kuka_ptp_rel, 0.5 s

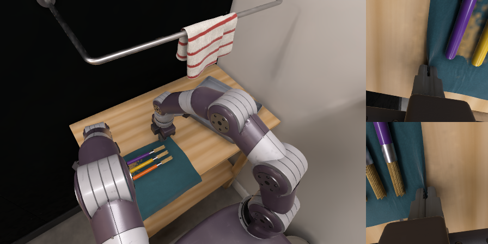R joints -10 21 36 76 -1 43 -77, 500 -118 19, 6 -1 -100, 100 -3 7, 4. L joints -11 21 37 75 -1 43 -81, 505 108 19, 8 -1 -100, -100 4 -8, 2. Torso joints 633. Base. Camera 92 150 785, 45 -40 -80, -58 -81 8

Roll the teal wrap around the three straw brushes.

R: PTP_REL {A1 -0.18, A2 -4.54, A3 3.27, A4 2.26, A5 -5.63, A6 -14.45, A7 4.47}
R: GRIP(0.0)
L: PTP_REL {A1 -0.18, A2 -4.23, A3 3.14, A4 1.98, A5 -4.97, A6 -14.16, A7 4.19}
L: GRIP(5.1)
